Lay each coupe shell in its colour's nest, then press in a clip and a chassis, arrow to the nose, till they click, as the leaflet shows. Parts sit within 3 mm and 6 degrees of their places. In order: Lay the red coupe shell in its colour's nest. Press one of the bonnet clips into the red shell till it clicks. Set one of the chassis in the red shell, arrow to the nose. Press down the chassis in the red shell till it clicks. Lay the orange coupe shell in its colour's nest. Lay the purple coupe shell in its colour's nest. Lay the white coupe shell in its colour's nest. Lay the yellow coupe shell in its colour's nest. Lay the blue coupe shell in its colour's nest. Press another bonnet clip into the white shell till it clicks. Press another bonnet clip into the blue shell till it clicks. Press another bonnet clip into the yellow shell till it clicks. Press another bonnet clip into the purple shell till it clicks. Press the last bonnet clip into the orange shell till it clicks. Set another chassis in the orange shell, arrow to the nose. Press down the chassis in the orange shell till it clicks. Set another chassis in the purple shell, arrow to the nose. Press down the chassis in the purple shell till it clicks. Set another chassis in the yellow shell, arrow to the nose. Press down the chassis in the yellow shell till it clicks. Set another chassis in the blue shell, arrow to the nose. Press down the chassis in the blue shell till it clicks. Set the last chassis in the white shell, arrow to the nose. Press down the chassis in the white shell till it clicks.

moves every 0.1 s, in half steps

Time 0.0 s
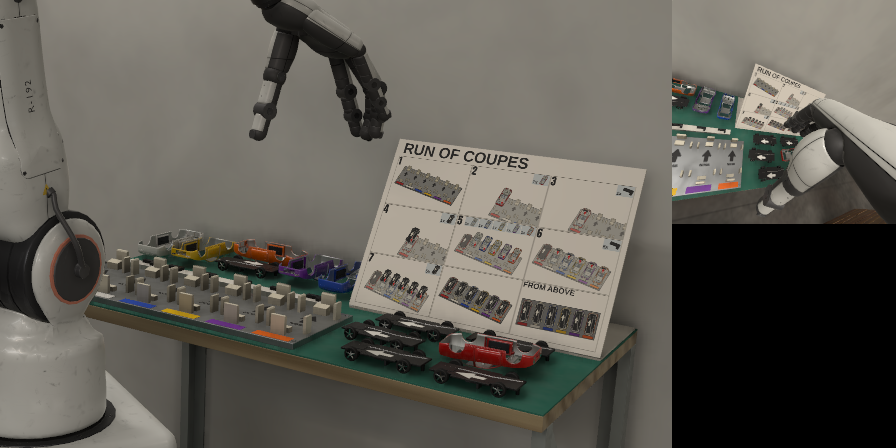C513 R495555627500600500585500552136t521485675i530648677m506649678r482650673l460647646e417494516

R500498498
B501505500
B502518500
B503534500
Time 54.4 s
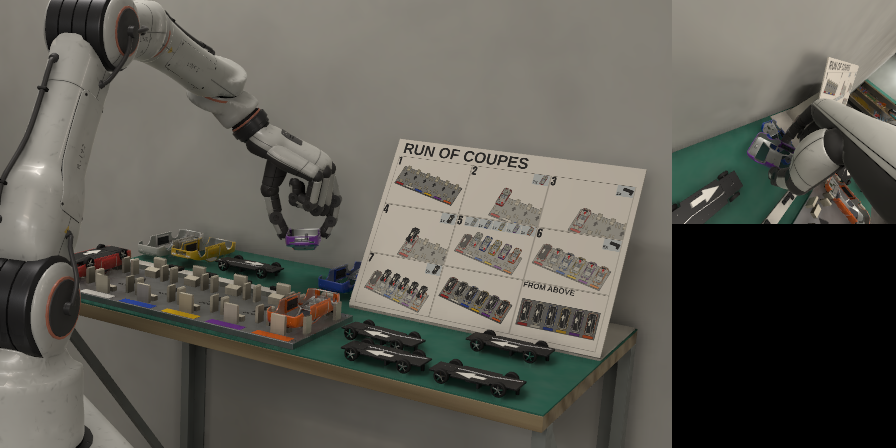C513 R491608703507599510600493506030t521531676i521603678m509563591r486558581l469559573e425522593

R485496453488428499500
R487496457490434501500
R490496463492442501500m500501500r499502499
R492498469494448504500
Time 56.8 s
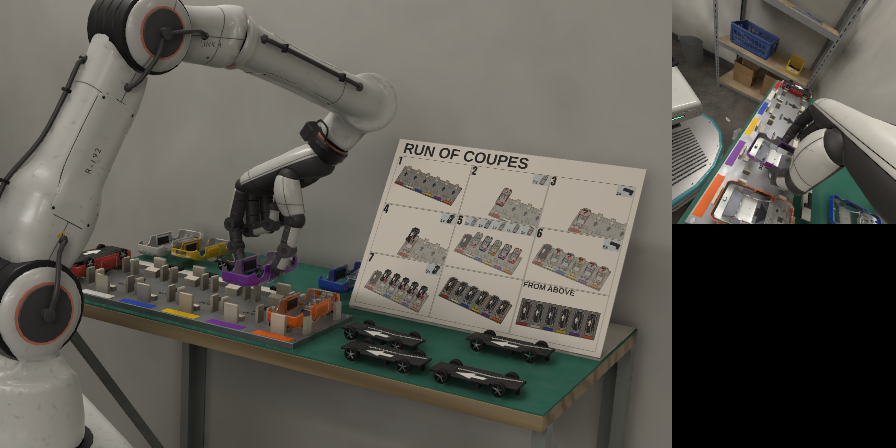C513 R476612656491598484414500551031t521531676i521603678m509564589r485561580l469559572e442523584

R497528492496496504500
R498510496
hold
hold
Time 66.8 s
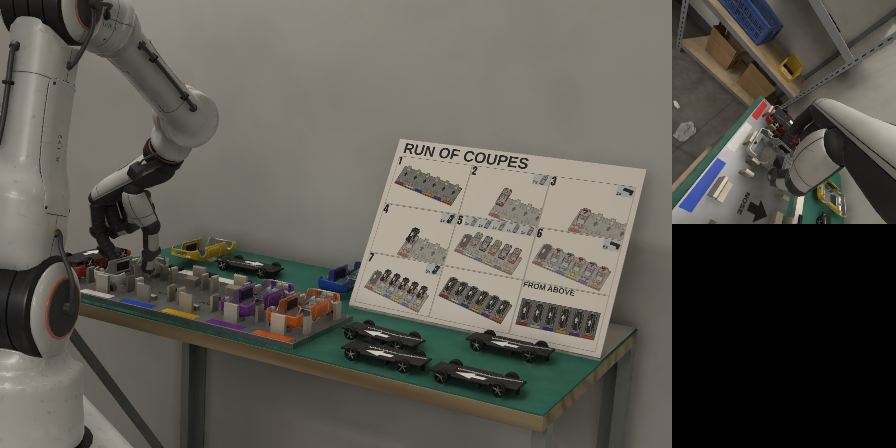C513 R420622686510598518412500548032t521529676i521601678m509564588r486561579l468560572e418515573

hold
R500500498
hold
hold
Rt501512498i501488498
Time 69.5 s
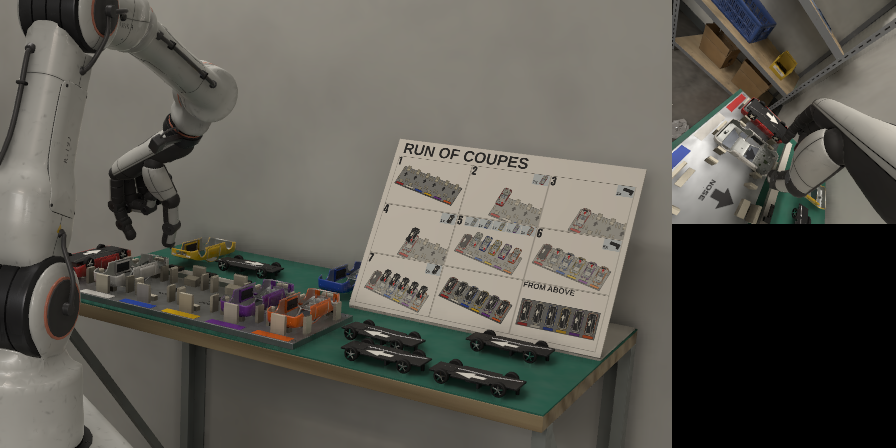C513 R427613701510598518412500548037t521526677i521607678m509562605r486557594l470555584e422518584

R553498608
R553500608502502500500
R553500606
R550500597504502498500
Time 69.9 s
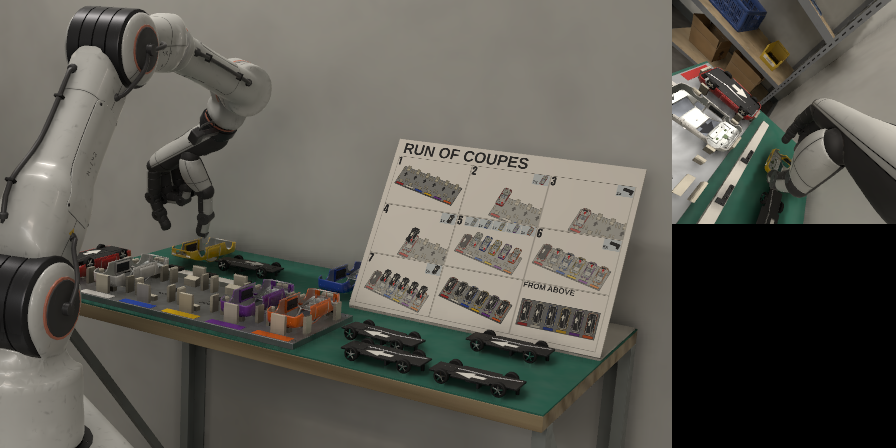C513 R438613725509598516413500549037t521526677i521607678m509562605r486557594l469555584e431531606

R542502589
R530512562
R518516537
R507508514
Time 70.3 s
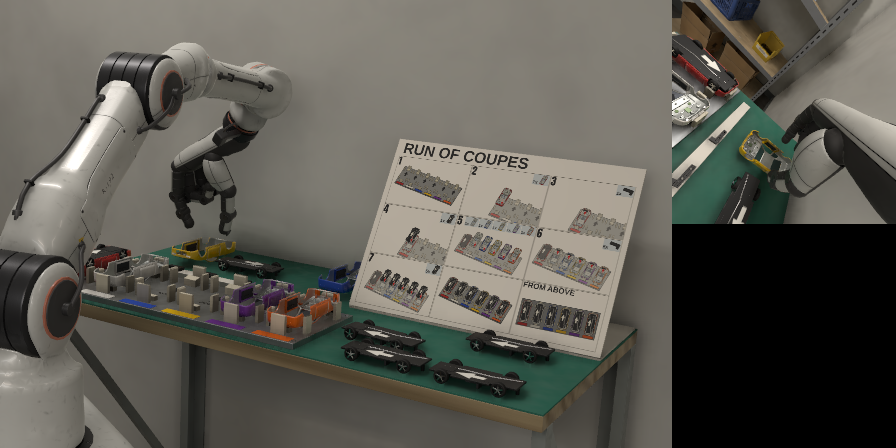C513 R446616739510598517413500549037t521526677i521607678m509562605r486557594l469555584e436545619

R502500502
hold
hold
R498508500
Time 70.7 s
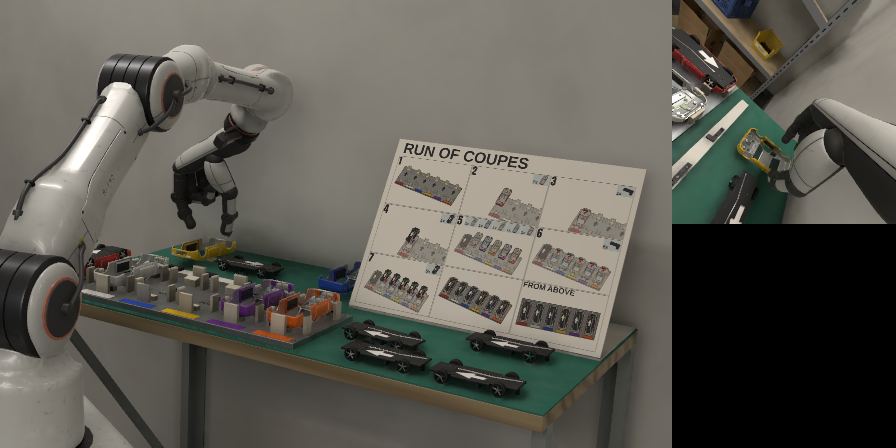C513 R446616740510598518413500549037t521526677i521607678m509562605r486557594l469555584e436545619

R496516500500502498500
R494522500
R496520498502502500500
R498520498
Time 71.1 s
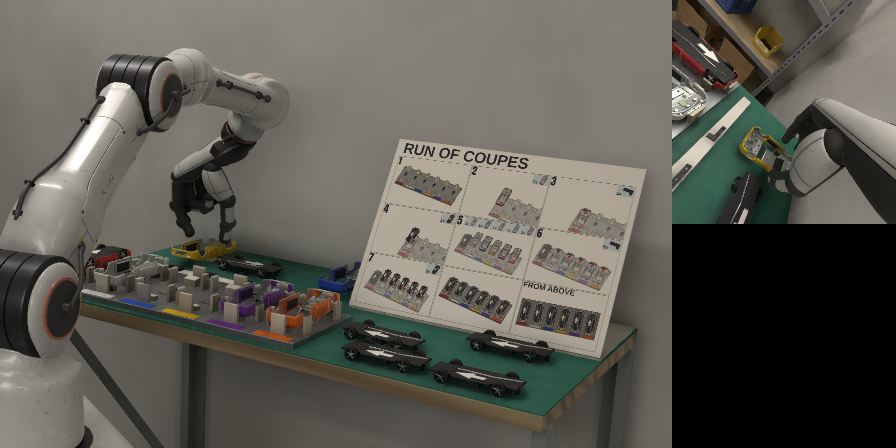C513 R445621740511598518414500550037t521526677i521607678m509562605r486557594l469555584e436545619

R500516498
R498512498
R498508498
hold
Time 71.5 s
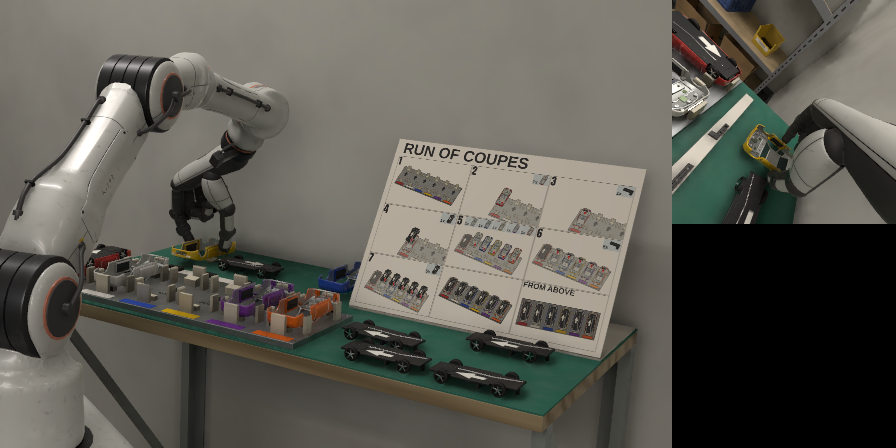C513 R445624741511598518414500551037t521526677i521607678m509562605r486557594l469555584e436545619

R500500498
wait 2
Rt500503500i500497500
Rt500506500i500495500
Ri500495500
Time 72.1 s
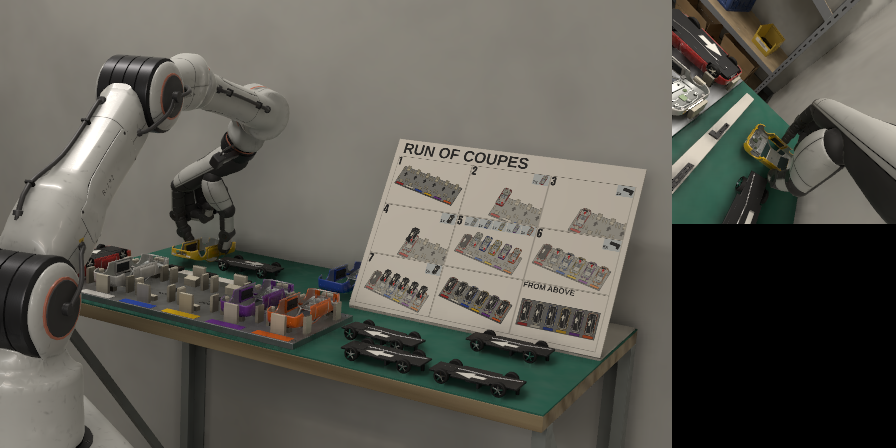C513 R445624741511598518414500550034t521528677i521605678m509562605r486557594l469555584e436545620

Rt500501500i500499500
Rt501506499i501493499m500500499r500501499l501500499
Rt501513497i502486497m500500496r500500496l501501496
R498494496t501519496i502481496m500500495r500500496
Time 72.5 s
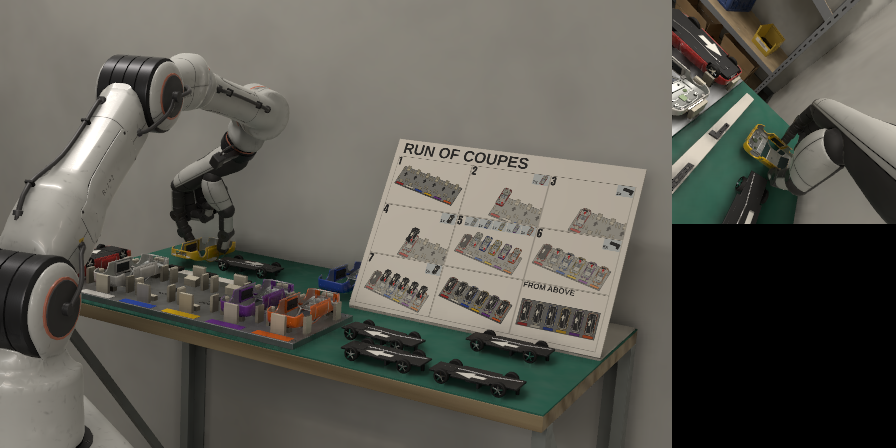C513 R445624741511598518414500550031t522530676i522603678m509562603r486557593l470556583e436545620

R498472496m500500495r500500496l501501496
R501444492500504500500t501519496i502482496m500500496r500500496l501501497
R504426472500522504500m500500496r500500496l501501497
R509424446499540510500m500500496r500501496l500501497
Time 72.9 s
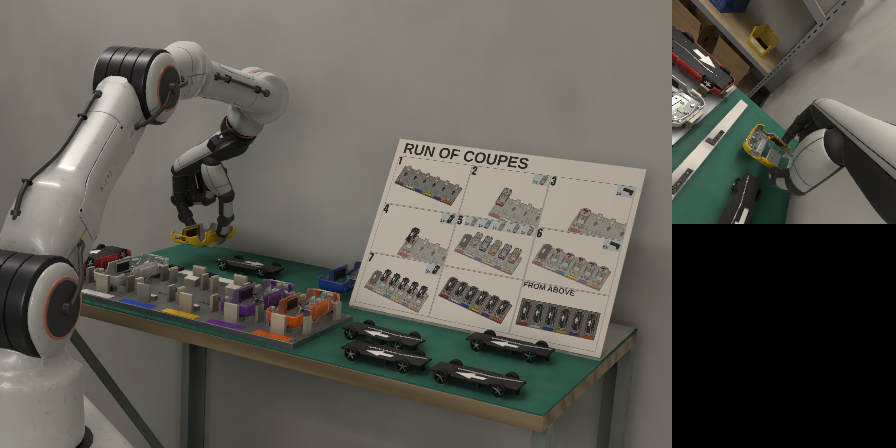C513 R446615738511598517417499556030t521531676i522603678m509562597r486557587l470557578e435540615

R510446435499556514500m500500496r499501496l500500497
R512476433497566514500m500500496r499501496l500501497
R510494437497568514500m500500496r499501496l500501497
R508496440497568512500
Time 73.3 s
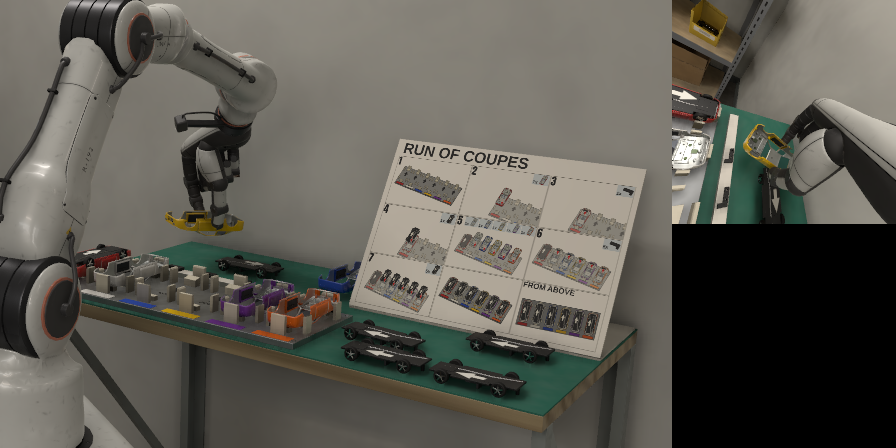C513 R448608724506599512452492588030t521531676i522603678m509562592r486558582l470558574e429524595

R507498448495564510500m500501497r500502498l500501498
R505498456496556508500
R506498462496550506500
R506498464494548504500m500501500r499502499
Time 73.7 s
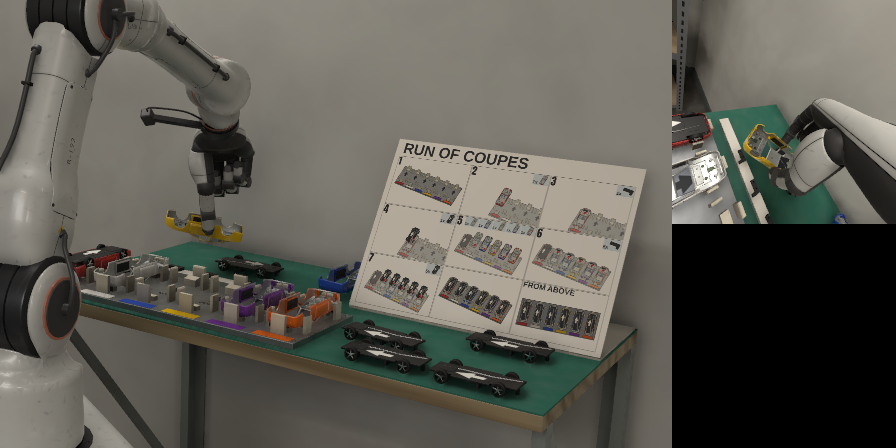C513 R450608714502600507496493600031t521531676i522603678m509563589r486560580l469559572e423518582

R504498468494546502500
R504498470494546502500
R504498468494546502500
R506498468494546502500
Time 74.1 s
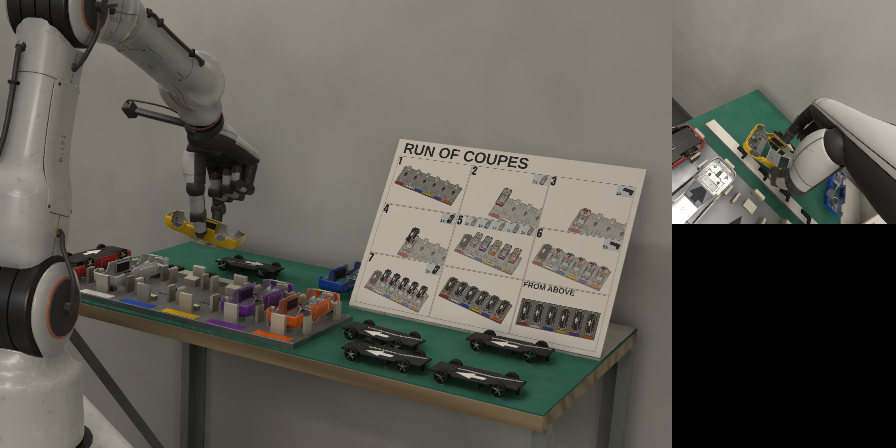C513 R451608707500600503531497595031t521531676i522603678m509564589r485561580l469559572e419515576

R506496468492546501500
R506498468490548501500
R506498462490560499500
R511498453488572499500
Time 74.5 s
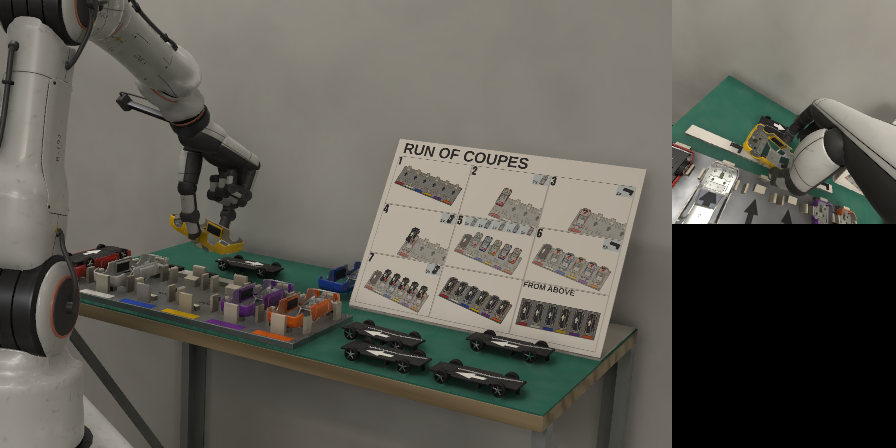C513 R452608699497600499565503576031t521531676i522603678m509564589r485561580l469559572e417515574

R511496449486576499500
R511498449484576499500
R509500446484576497500
R510500442482578497500
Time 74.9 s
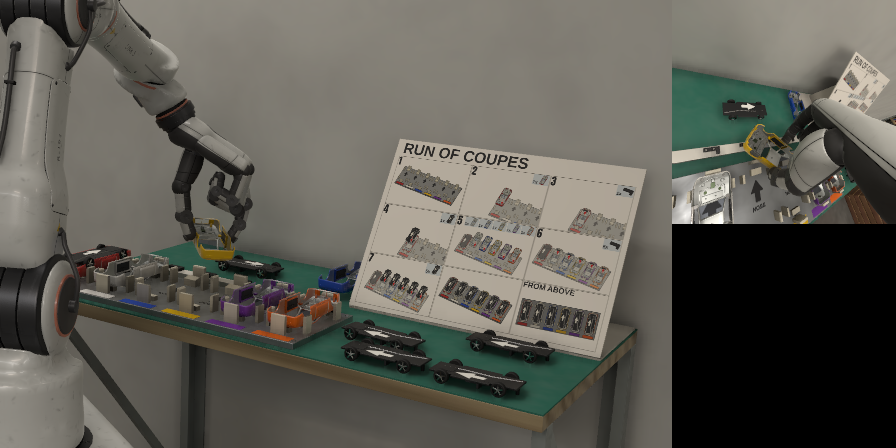C513 R454608688494600493596507527031t521531676i522603678m509564589r485561580l469559572e416516578

R512500439480578497500
R512502435480576497500
R513510429480574495500
R513520427478570495500
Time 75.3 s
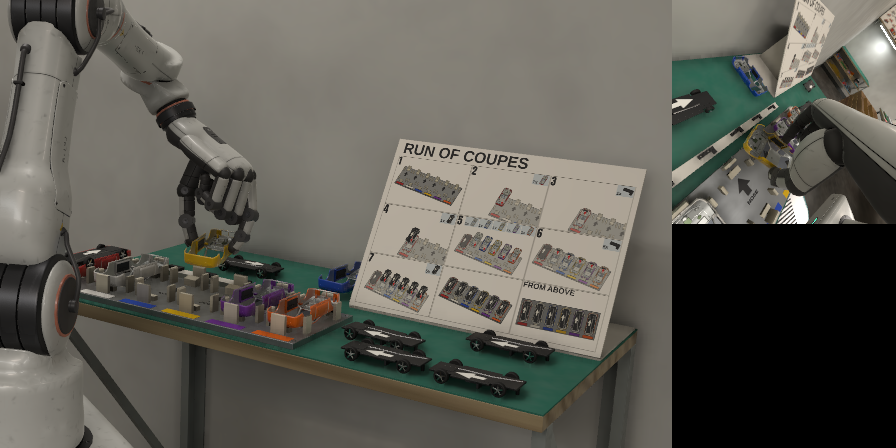C513 R456609673491599487595505469031t521531676i522603678m509564589r485561580l469559572e417519586

R509534446484544497500
R504542472490518499500
R501530488
hold
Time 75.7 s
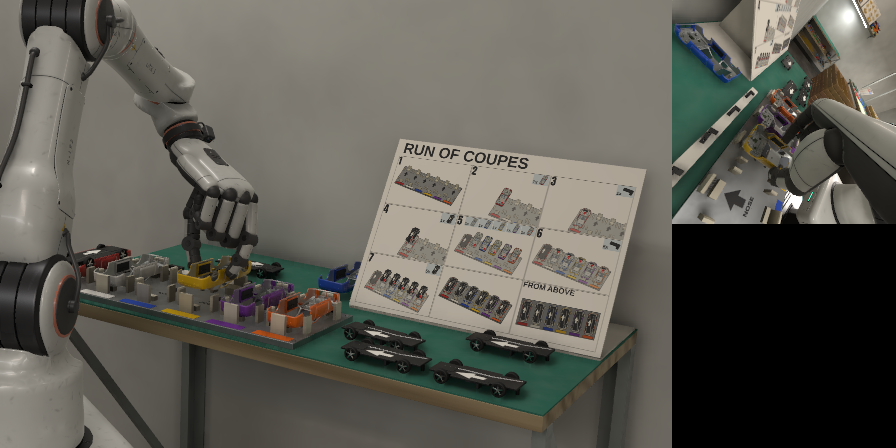C513 R458616665489598483587501450031t521531676i522603678m509564589r485561580l469559572e419521591

hold
hold
R496508500502502496500
R496516500504502494500
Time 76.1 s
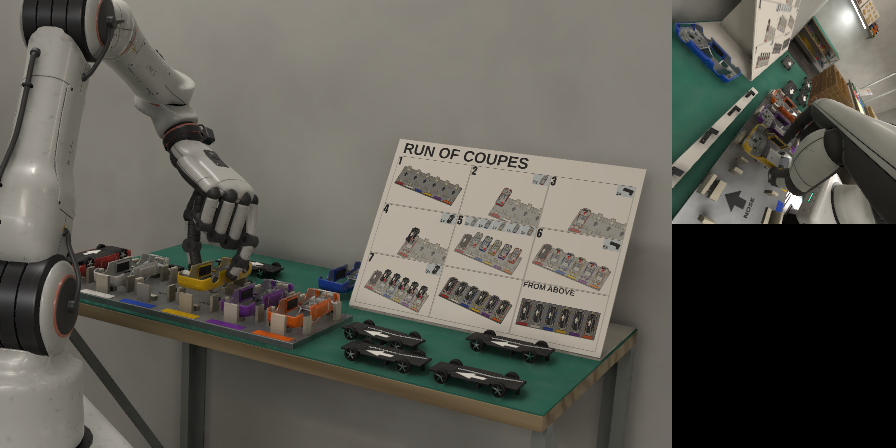C513 R458617665490598483586500450031t521531676i522603678m509564589r485561580l469559572e418521591

R496520500504502496500t502518497
R498518498502502498500
R500514498502500498500
R500510498
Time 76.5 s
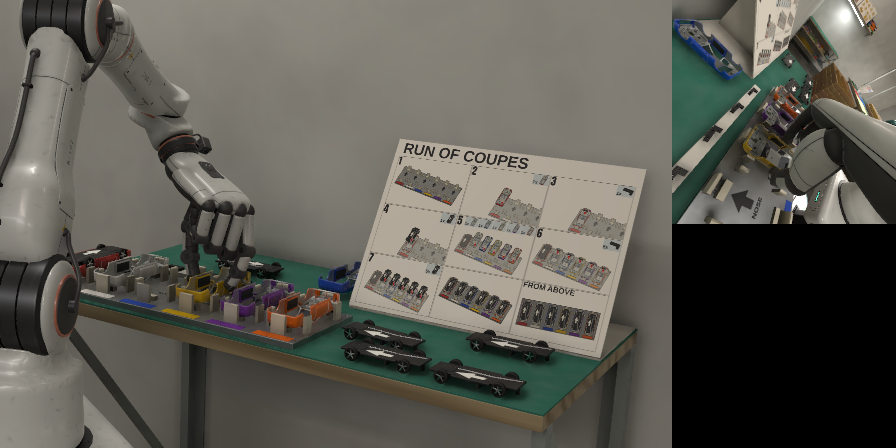C513 R457621666492598485586499449031t522531676i522603678m509564589r485561580l469559572e418521592

R500504498
hold
hold
Rt501514498i501486498
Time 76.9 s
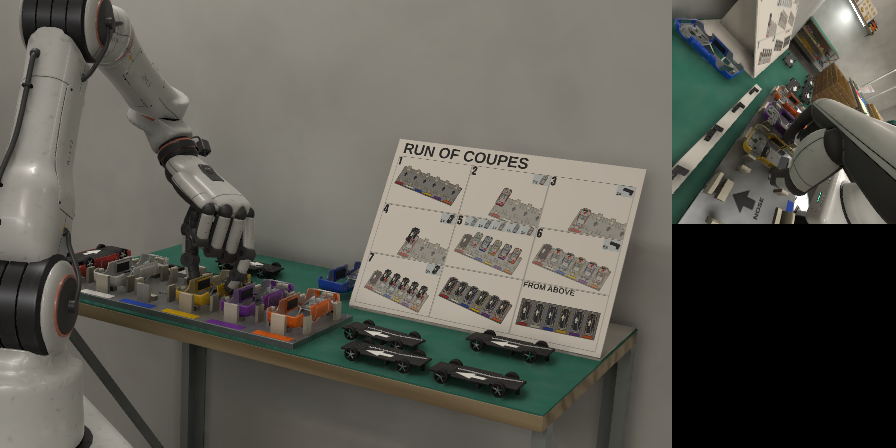C513 R457622666492599485586499449031t522531676i522603678m509564589r485561580l469559572e418521592

Rt500505499i500495499
Rt500499500i500501500
Ri500501500
Rt500498500i500501500
Rt500498500i500502500
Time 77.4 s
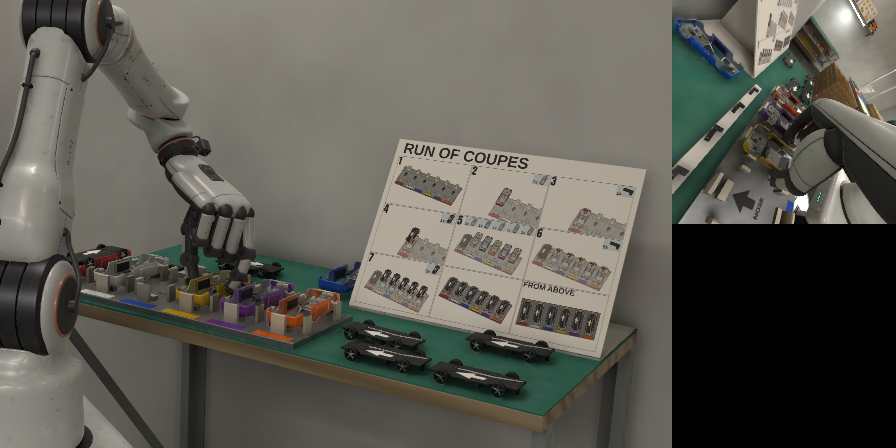C513 R457622666492599485586499449035t522528677i521605678m509564589r485561580l469559572e418521592

R498500498t500498500
hold
R500496498t500498500m500499506r500497504l501498504
R500476498r501497504l500498504
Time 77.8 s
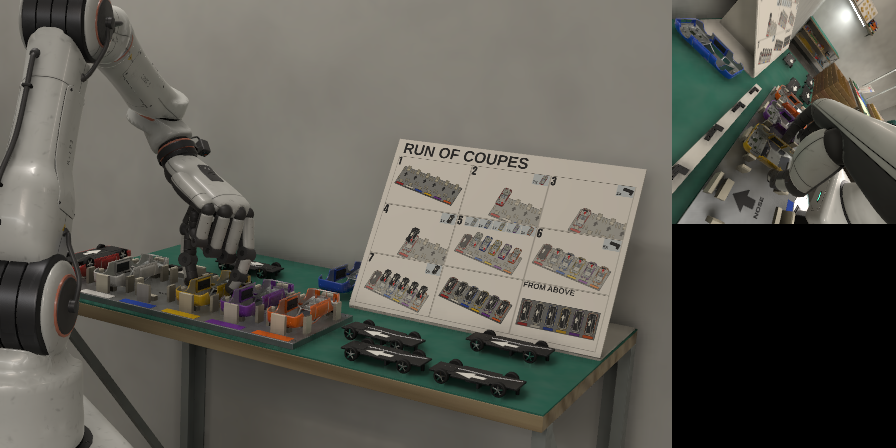C513 R457622666492599485586499449037t521527677i521607678m509563591r485560581l469559573e418521592

R500458498t500499500m500499507r501497504l500498505
R500466498m500499507r501497504l500499505
R500486498m500499508r501497504l501499506
Rm500500506r499502506l501499506
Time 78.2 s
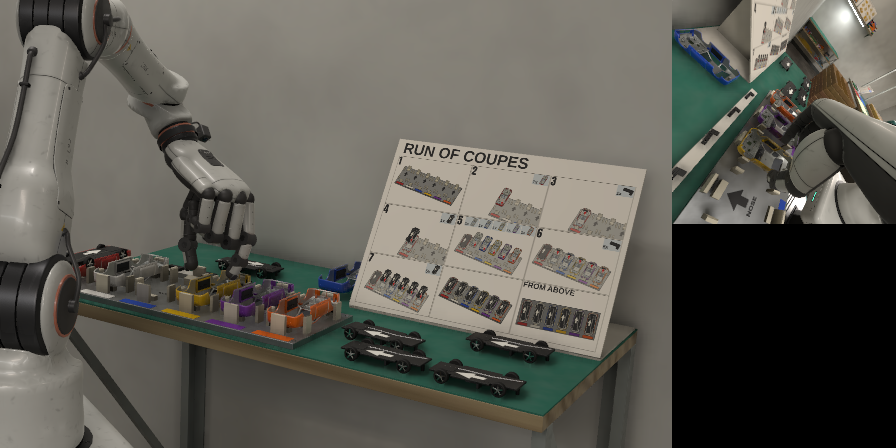C513 R457616666492599485586499449037t522526677i521607678m509562601r487555587l469556580e418520590

Rm500500504r499502506
R502498498t500503500i500498500r499501505
R512488507t500509500i500492500l501500501
R527480520500502498500t500512500i500489500m500500501
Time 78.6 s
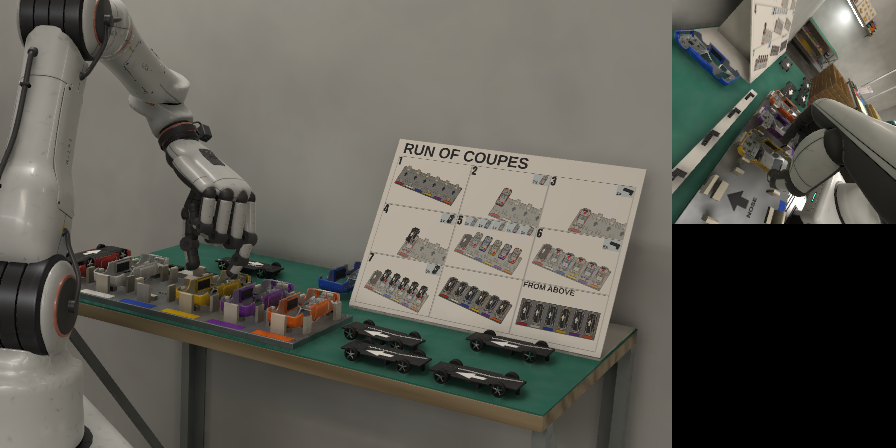C513 R458615666492599485586499449032t522529677i522604678m509562605r486557593l470556584e418520591

R550482537504504494500t500512500i500489500
R569492554507506488500t500510500i500489500
R580496563509508483500t500510500i501488500
R582498565511508479500t500502500i500496500
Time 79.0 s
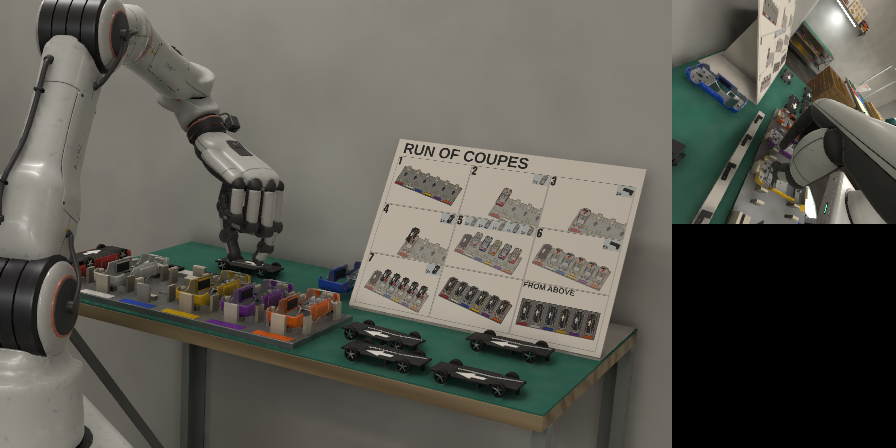C513 R472613678499599489583494445011t522543677i522589678m509561605r486557594l470556585e422526600

R582498563516510475500t500504499i500495499m500500499r500500499l500500499
R582500563518510473500t500501500i500498500m499500500r500501500l500499500
R582500565518510475500t500503500i500497500
R582500565515508477500t500503500m500500501r500500501
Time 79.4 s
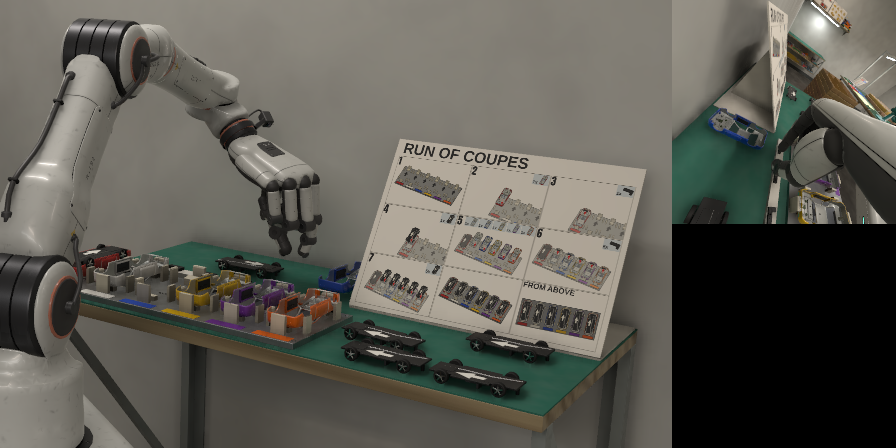C513 R491613693516599498577487438006t522546676i522585678m508561605r486557593l470555585e427535612

R578502563513506481500t500504499i500496499m500501500r500499500l501501500
R569506556513504485500t501510497i502489497m500500496r500500496l501501497
R550516537509502491500t499500500i500499500m500501500r500501500l500501500
R527520520504500494500t500504499i501496499m500500498r500501499l500500499
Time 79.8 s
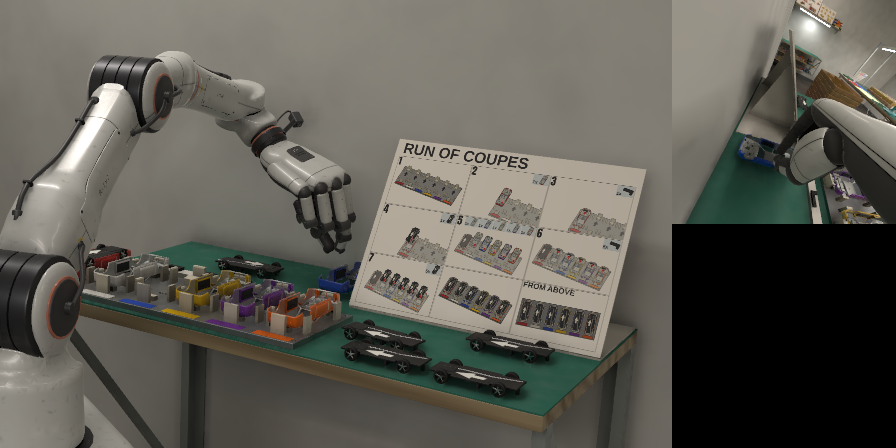C513 R506615705525597504573484433000t522554675i524577676m509562603r486557592l470556583e433547622

R511512509504500496500t499495502i499506502m500500502r500500502l500500502
Rt500501500i500499500m500500501l501500500
Rt500497501i499505501m500500502l501500501
hold
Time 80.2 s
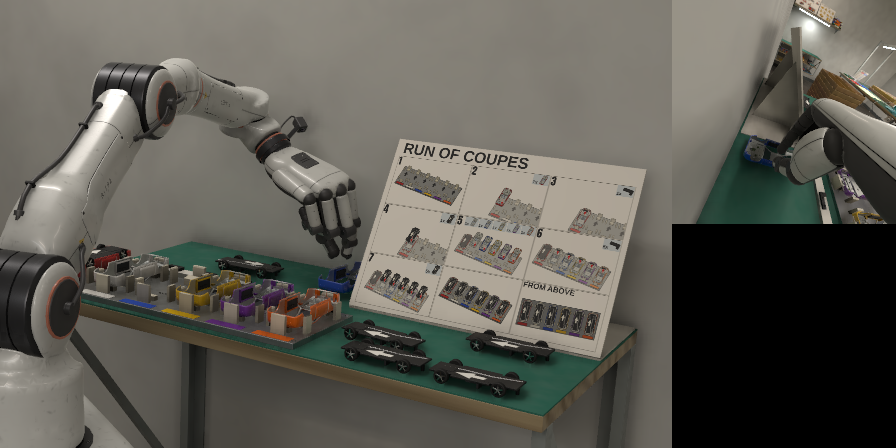C513 R507617706527596505572484433000t522551676i523580677m509562605r486557593l470556584e434548623

R498500498
R496508498500498500500
R496516498
R496520498500498498500
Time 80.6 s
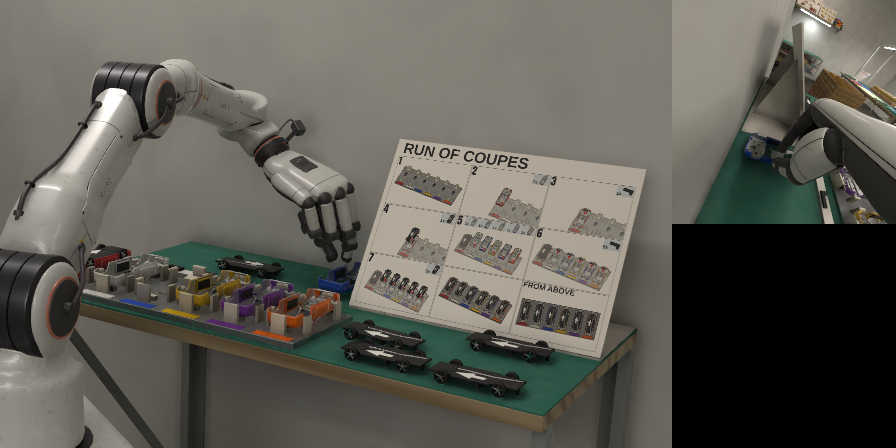C513 R507619706527596505573483434002t522550676i523583678m509562606r486557594l470556585e433548623

R498520498
R498518498502498500500
R498516498
R498512498500500500500
